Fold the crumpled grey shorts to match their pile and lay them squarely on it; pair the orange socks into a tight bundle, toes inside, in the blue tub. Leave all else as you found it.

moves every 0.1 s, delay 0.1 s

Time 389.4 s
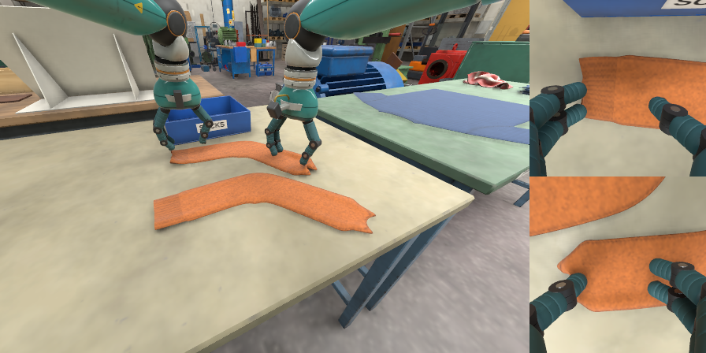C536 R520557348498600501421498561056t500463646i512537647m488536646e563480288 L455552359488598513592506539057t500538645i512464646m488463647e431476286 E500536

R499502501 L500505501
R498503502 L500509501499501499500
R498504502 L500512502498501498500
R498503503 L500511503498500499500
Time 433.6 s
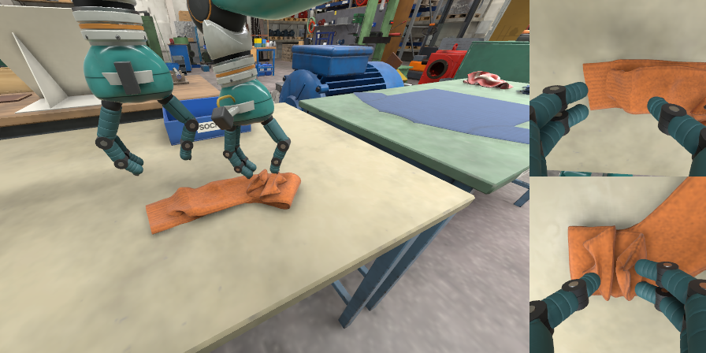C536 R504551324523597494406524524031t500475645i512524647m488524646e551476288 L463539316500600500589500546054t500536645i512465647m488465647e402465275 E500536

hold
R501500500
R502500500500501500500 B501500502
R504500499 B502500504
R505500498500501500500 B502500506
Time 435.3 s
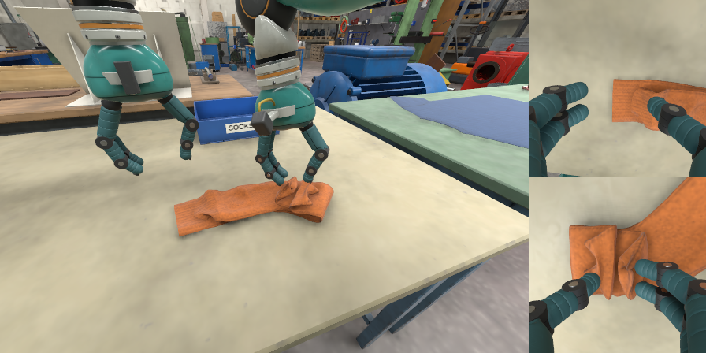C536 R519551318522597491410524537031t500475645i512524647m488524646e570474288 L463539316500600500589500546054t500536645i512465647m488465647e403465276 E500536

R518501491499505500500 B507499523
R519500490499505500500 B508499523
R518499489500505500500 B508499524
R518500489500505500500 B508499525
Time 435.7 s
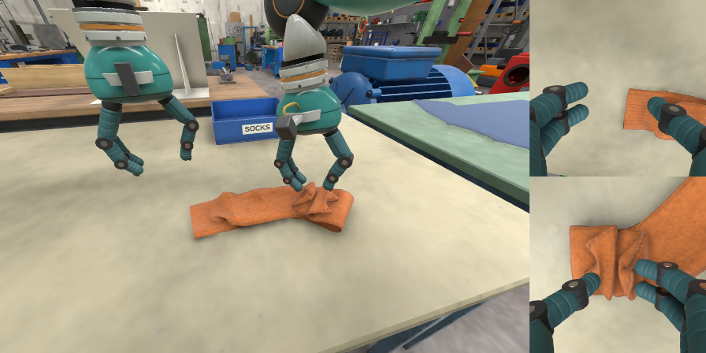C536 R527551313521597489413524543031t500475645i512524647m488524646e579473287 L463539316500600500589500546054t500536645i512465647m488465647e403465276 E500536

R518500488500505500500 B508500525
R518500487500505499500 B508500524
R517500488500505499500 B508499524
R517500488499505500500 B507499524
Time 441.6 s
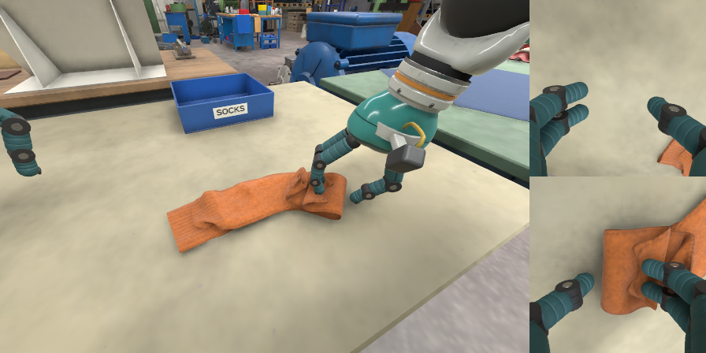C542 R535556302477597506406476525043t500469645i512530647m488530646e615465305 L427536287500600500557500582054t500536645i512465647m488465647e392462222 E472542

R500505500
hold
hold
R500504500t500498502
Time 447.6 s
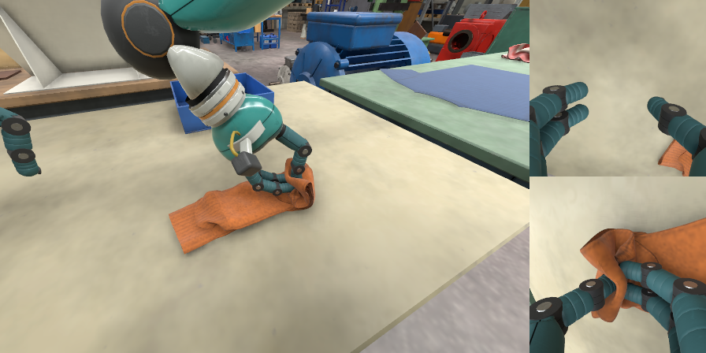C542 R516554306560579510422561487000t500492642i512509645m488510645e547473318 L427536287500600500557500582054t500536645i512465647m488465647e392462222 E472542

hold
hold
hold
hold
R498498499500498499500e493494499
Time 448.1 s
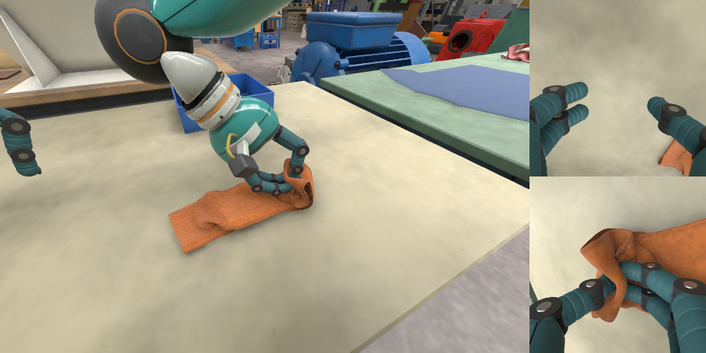C542 R516554306561579511423562486000t500492642i512509645m488510645e545474317 L427536287500600500557500582054t500536645i512465647m488465647e392462222 E472542

R495496499501495498500e487490497
R493495499501494498500e485489496
R494496498500494498500e487491496
R495499498500495498500
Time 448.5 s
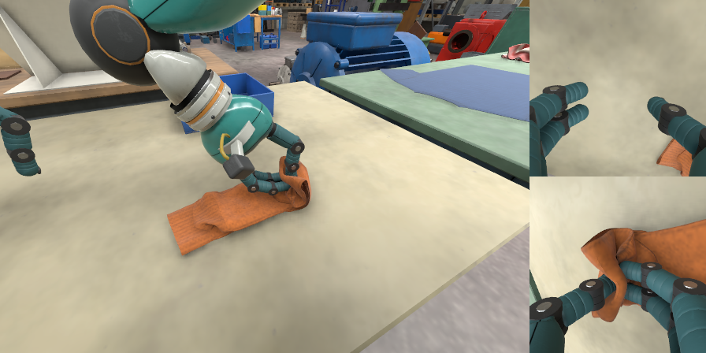C542 R514552306562577516425564481000t500492642i512509645m488510645e541471316 L427536287500600500557500582054t500536645i512465647m488465647e392462222 E472542

R495501498501496498500
R494502498501496497500
R494502498501496497500
R494503498501496498500e488499495
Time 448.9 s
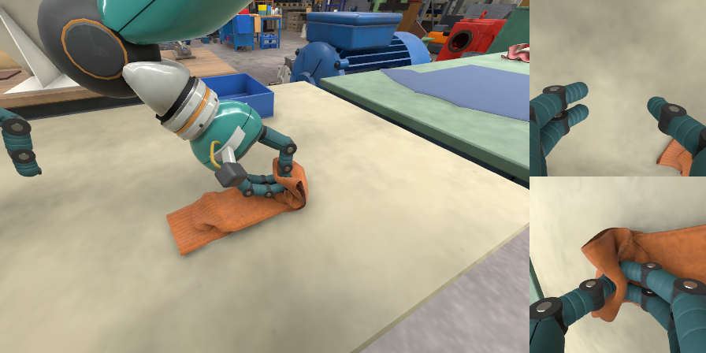C542 R511553305563575520429567477000t500492642i512509645m488510645e536470314 L427537287500600500557500582054t500536645i512465647m488465647e392462222 E472542

R494503498501496498500e487496495
R494502497500496498500e486496494
R495502498500496498500e488497494
R497501499e492497496
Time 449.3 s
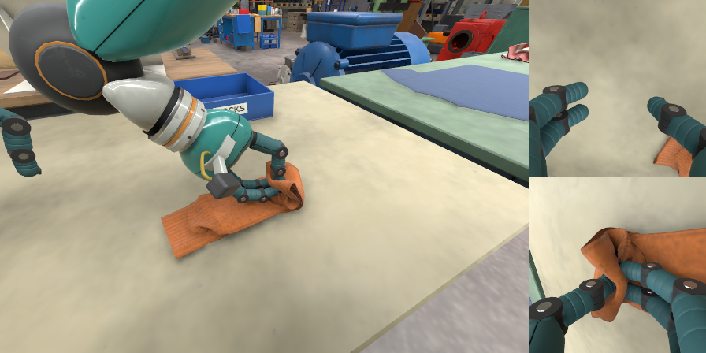C542 R509554304564573525432569474000t500492642i512509645m488510645e530469312 L427536287500600500557500582054t500536645i512465647m488465647e392462222 E472542

hold
hold
hold
R498500500499500503500t500522487i500482491m500482491
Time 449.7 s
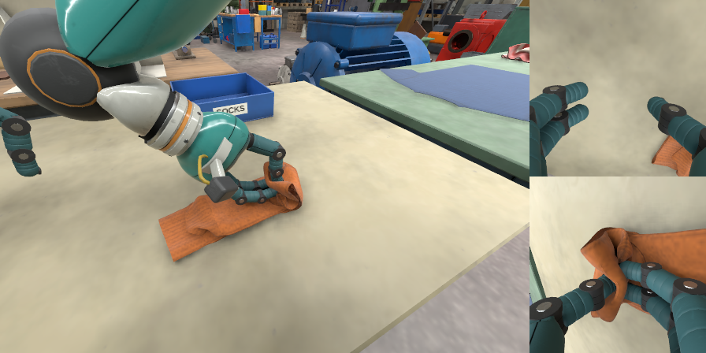C542 R508554304564572526433569473000t500492642i512509645m488510645e528469311 L427536287500600500557500582054t500536645i512465647m488465647e392462222 E472542

R497499499498500506500t500520488i500483492m500483492
R497499499497500507500t500515493i500488495m500487495
R497499499497500507500t500501499i500499499m500498499
R497499499497500507500t500492503i500506502m500506502
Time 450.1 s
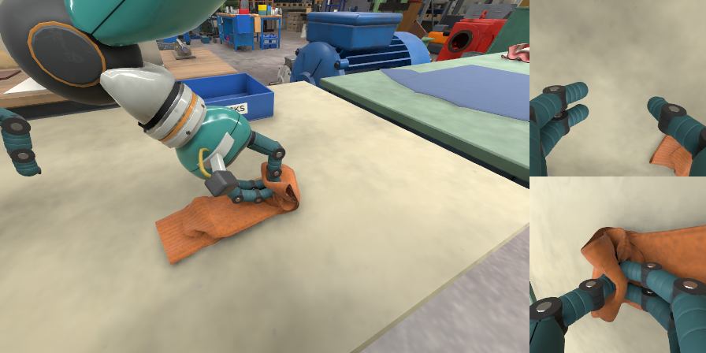C542 R507554304558578523428563471001t500492643i512509645m488510645e531467312 L427536287500600500557500582054t500536645i512465647m488465647e392462222 E472542

R497499498497500508500t500489503i500508502m500508502
R497499499497500508500t500488503i500510502m500510502
R497499499497500508500t500491501i500506500m500506500
R498499499497500509500i500505500m500505500
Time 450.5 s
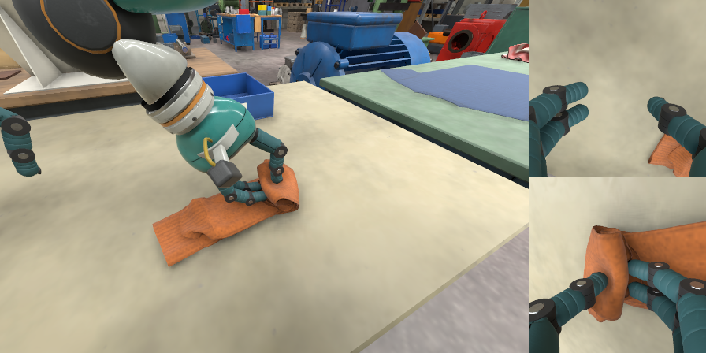C542 R506553303549585520421553468020t500480646i512518647m488518647e536466315 L427536287500600500557500582054t500536645i512465647m488465647e392462222 E472542

R498499499497500509500
R498499499496500509500t500498500i500504500m500504500
R498499499496500508500t500497500i500504500m500504500
R498499500497500508500t500497500i500504500m500504500
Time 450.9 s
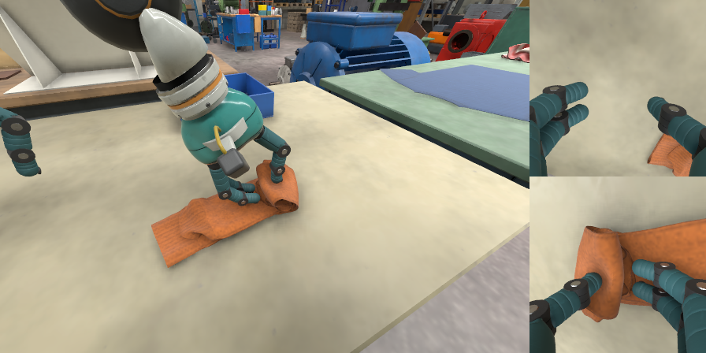C542 R504553302537592515415540466028t500476646i512522647m488522647e543464317 L427536287500600500557500582054t500536645i512465647m488465647e392462222 E472542

R497499500497500509500t500497500i500503500m500503500
R497499499496500509500t500496500i500504500m500504500
R498499499496500509500
R498500499497500508500
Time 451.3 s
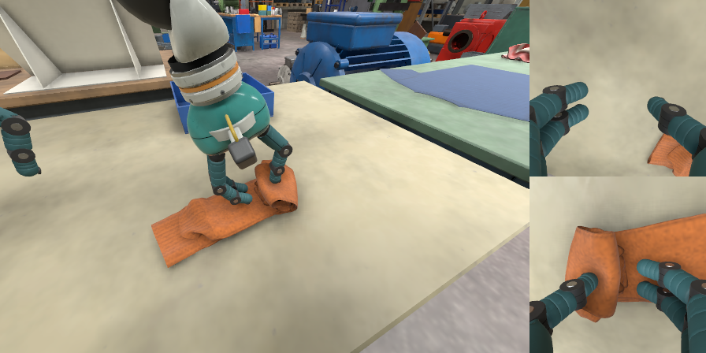C542 R503553302525596510411527464037t500472646i512526647m488526647e550464319 L427536287500600500557500582054t500536645i512465647m488465647e392462222 E472542

R498502499498500507500
R498503499497500507500
R499503500497500508500
R499503500497500508500
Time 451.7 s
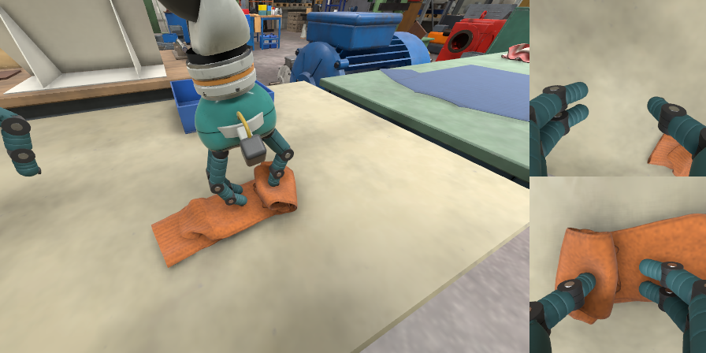C542 R502554301515599506408516463040t500471646i512528647m488528647e557464320 L427536287500600500557500582054t500536645i512465647m488465647e392462222 E472542

R499503500498500507500
R499502499498500504500
R499501499e501498500
Rt500501499
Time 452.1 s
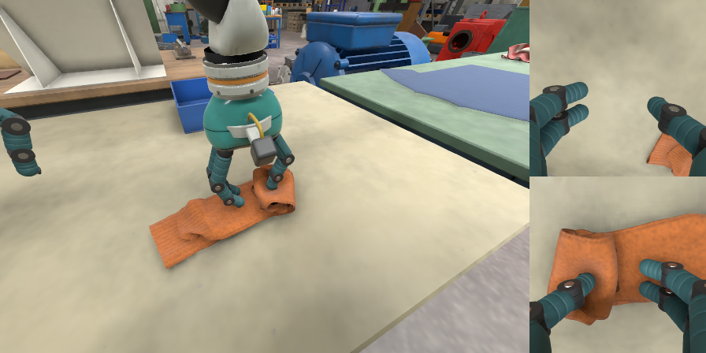C542 R501555301506600503408507463040t500470646i512528647m488528647e562465321 L427536287500600500557500582054t500536645i512465647m488465647e392462222 E472542

hold
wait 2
R500501500
R500502500
hold
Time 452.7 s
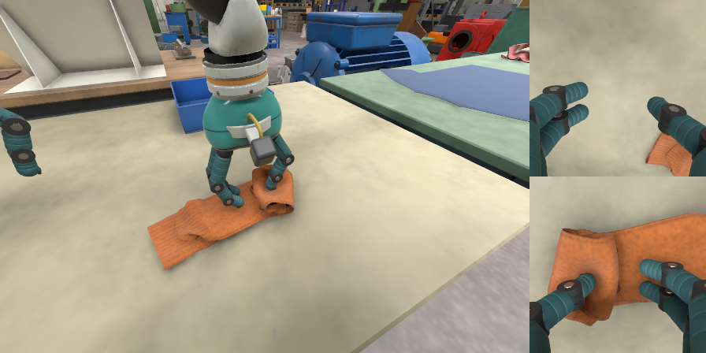C542 R501555301507600503408507463039t500471645i512528647m488528647e562465321 L427536287500600500557500582054t500536645i512465647m488465647e392462222 E472542

hold
Rt500500501
hold
R500498500
R501494500500500501500
R501490500500500502500
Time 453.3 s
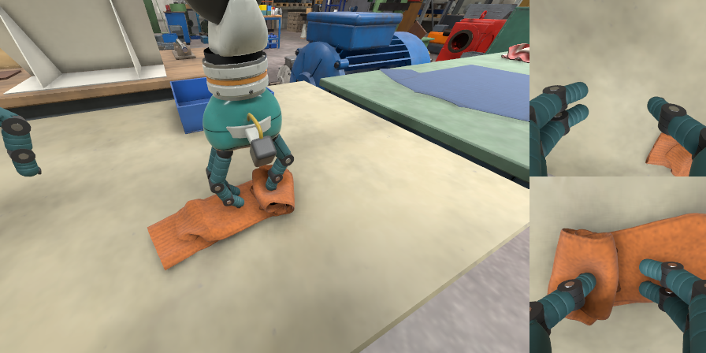C542 R501555301506600503408507463039t500471646i512528647m488528647e562465321 L427536287500600500557500582054t500536645i512465647m488465647e392462222 E472542

R501489500499500502500
R501490500
R500490500499500501500
R503491502499501503500t500495500i500505500m500505500
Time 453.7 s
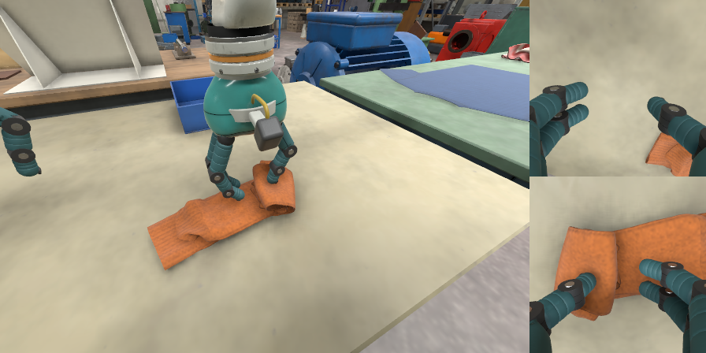C542 R502550301504600502407505462039t500471646i512528647m488528647e565462321 L427536287500600500557500582054t500536645i512465647m488465647e392462222 E472542

R509494505498502506500
R514497506498503508500
R516497506497503509500
R516497506497503509500
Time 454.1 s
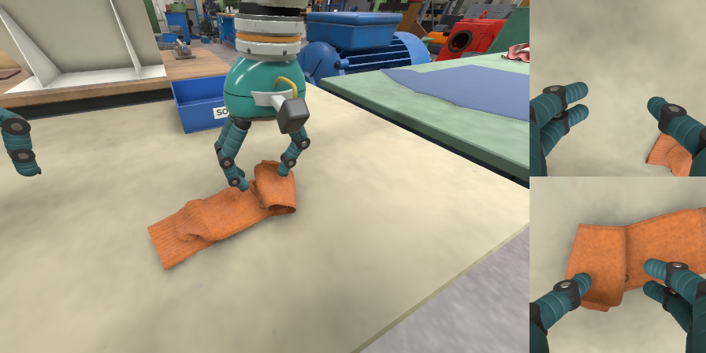C542 R505548302495600499406495466048t500467646i512532647m488532647e574461320 L427536287500600500557500582054t500536645i512465647m488465647e392462222 E472542

R515497507497504509500
R515498507497504509500
R515498506497503509500
R512498505498502507500
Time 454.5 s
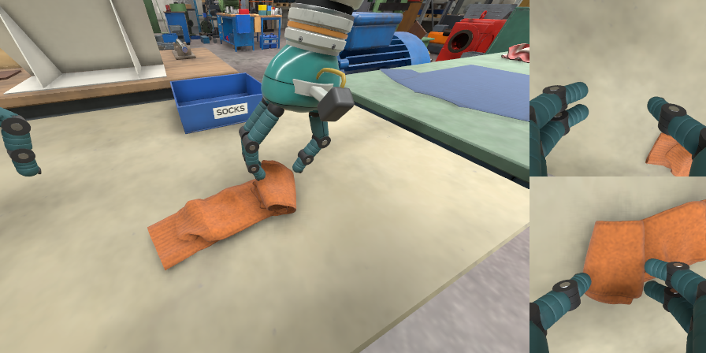C542 R512546305482598495406481471049t500466646i512532647m488532647e589460318 L427536287500600500557500582054t500536645i512465647m488465647e392462222 E472542

hold
hold
hold
R500500500
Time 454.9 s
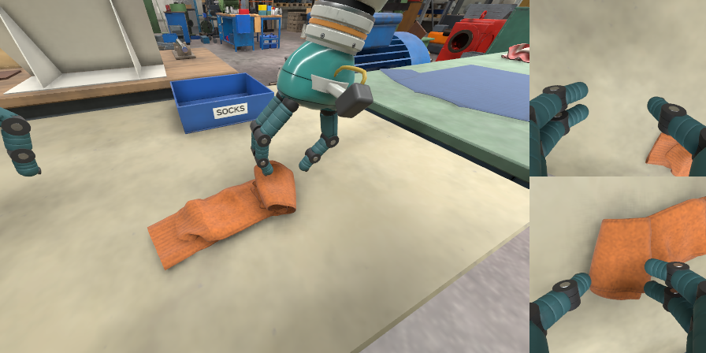C542 R514546306477597494407476473049t500466646i512532647m488532647e596460315 L427536287500600500557500582054t500536645i512465647m488465647e392462222 E472542

hold
hold
R500499500
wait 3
R501507499499502501500t500503499i500498499m500498499
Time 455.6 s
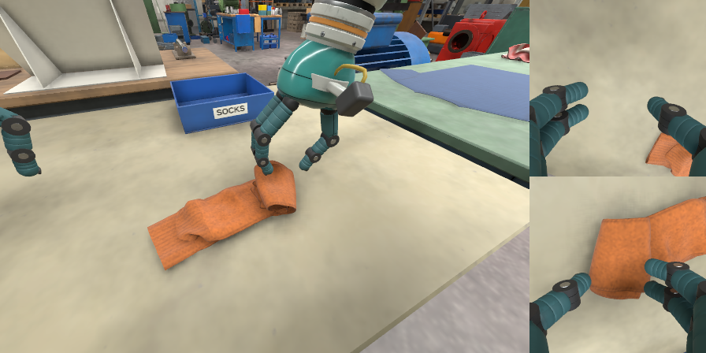C542 R514546306477597494407476473049t500466646i512532647m488532647e596459315 L427536287500600500557500582054t500536645i512465647m488465647e392462222 E472542

R501513499499504502500t500507498i500495499m500495499
R502516498499505503500t500501500i500499500m500499500e502507499
R501515499500505503500
R501513499
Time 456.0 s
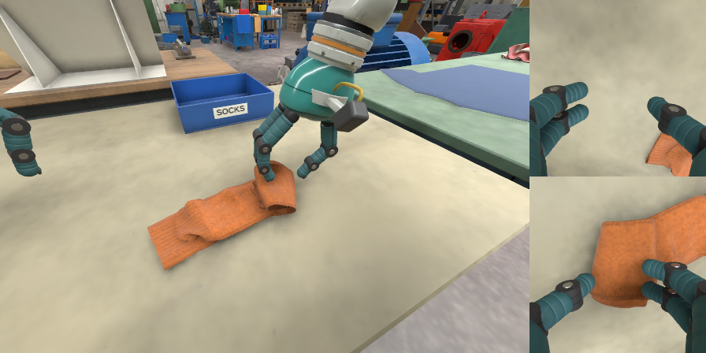C542 R514550305474596494406474477042t500471645i512530646m488529646e597462315 L427536287500600500557500582054t500536645i512465647m488465647e392462222 E472542

R501510499
R500508500
R499508500
R500508500
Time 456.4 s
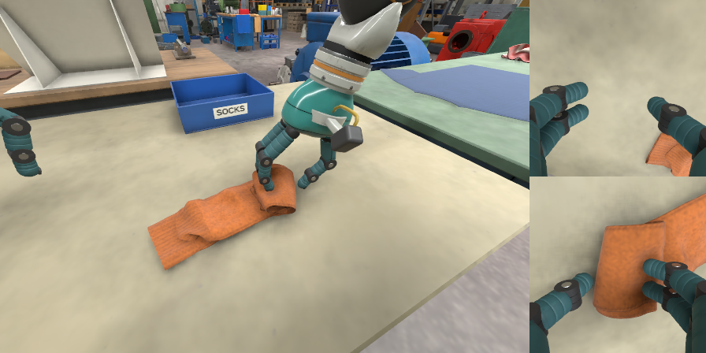C542 R514555305473596494406472480046t500468646i512531647m488531647e597464315 L427536287500600500557500582054t500536645i512465647m488465647e392462222 E472542

R500508500
hold
R500504500
hold
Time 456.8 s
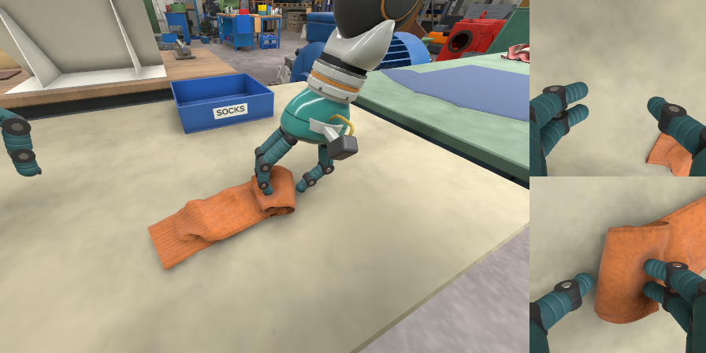C542 R514557305473596495406472479046t500468645i512531647m488531647e596466315 L427536287500600500557500582054t500536645i512465647m488465647e392462223 E472542

Ri500499500
Rt500501500i500497500m500497500
R500504500499500501500t500505499i500496499m500496499
R499504500499500502500t500512497i500491498m500490498
R498503500499500503500t500521494i500483496m500483496
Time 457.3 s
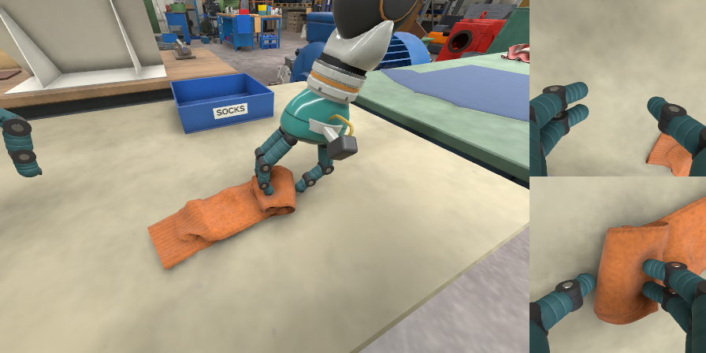C542 R514557305473596494406472480041t500472644i512530646m488530646e596466315 L427537287500600500557500582054t500536645i512465647m488465647e392462223 E472542

Rt500528489i500476493m500476493
R500501500500500502500t500524490i500478493m500478493
R500502500500500502500t500514495i500484496m500484496
R499502500499500502500t500507499i500489498m500489498
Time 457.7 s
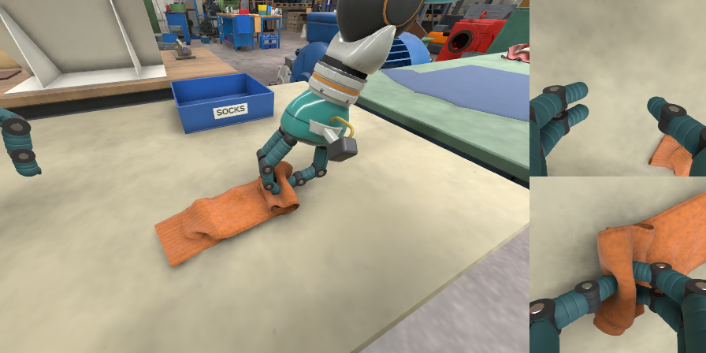C542 R513557305469595494407468480007t500491639i512516643m488516643e597466315 L427536287500600500557500582054t500536645i512465647m488465647e392462223 E472542

R499502500499500502500t500504500i500493499m500492499
R499503499500500502500t500504500i500494499m500493499
R498503499500500502500i500493499
R498502499499500502500t500506498
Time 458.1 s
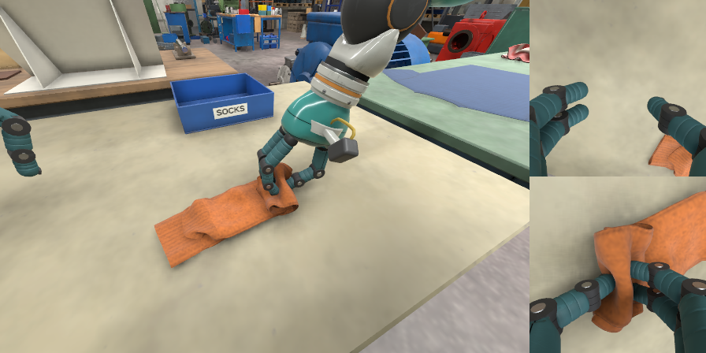C542 R512557305465594493409465480008t500489642i512515645m488515644e598467314 L427536287500600500557500582054t500536645i512465647m488465647e392462222 E472542

R499503499499500502500t500509497i500490497m500490497
R499503500499501502500t500516493i500485494m500485495
R498502500499500502500t500519491i500482493m500482493
R498503500500500502500t500521488i500480491m500480491
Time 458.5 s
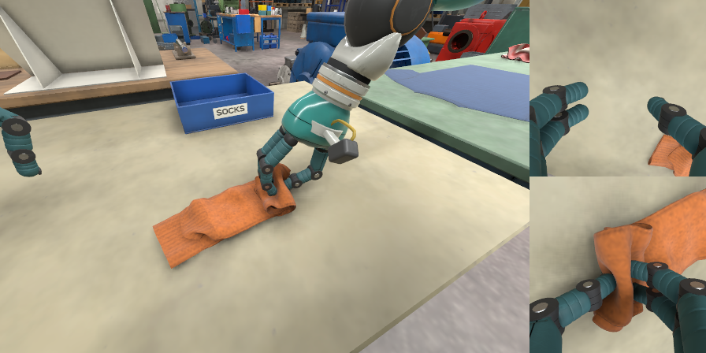C542 R512557305462592492410461481006t500491642i512514645m488514645e599467314 L427536287500600500557500582054t500536645i512465647m488465647e392462223 E472542

R498503499500500502500t500521488i500479491m500479491
R499503499499500502500
R499503499499500502500
R499503500t500521488
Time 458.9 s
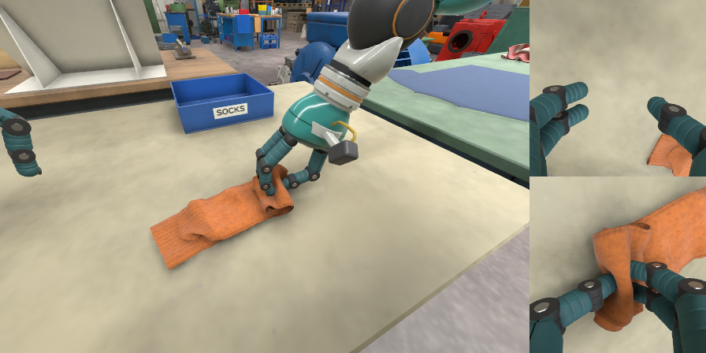C542 R511557304459591491411458481005t500491642i512513645m488514645e600468314 L427536287500600500557500582054t500536645i512465647m488465647e392462222 E472542

R498502500499500501500
R498502500499500501500
hold
Rm500478490
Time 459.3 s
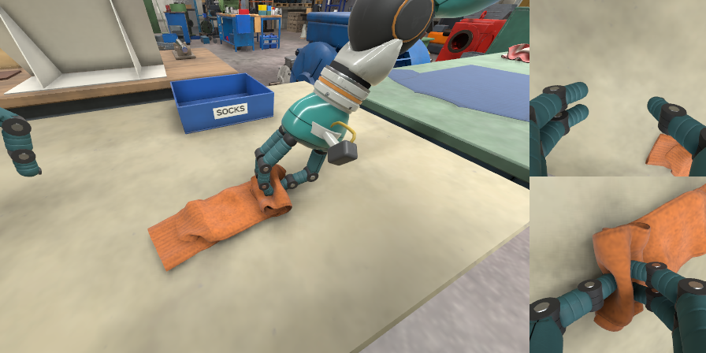C542 R510557304457590491412456481005t500491642i512514645m488514645e601468313 L427536287500600500557500582054t500536645i512465647m488465647e392462223 E472542

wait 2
R498499499502499493500
R497495498503498486500
R495493498504497483500
R495493498504497482500
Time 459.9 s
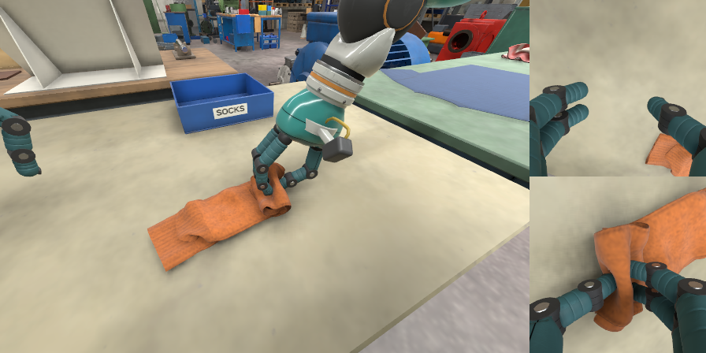C542 R510556304466594492409465479005t500491642i512513645m488514645e596467315 L427536287500600500557500582054t500536645i512465647m488465647e392462222 E472542

R496492498504497482500
R496491498504497483500t500522487i500479490
R495493497504497484500e461490507
R494495497505497485500
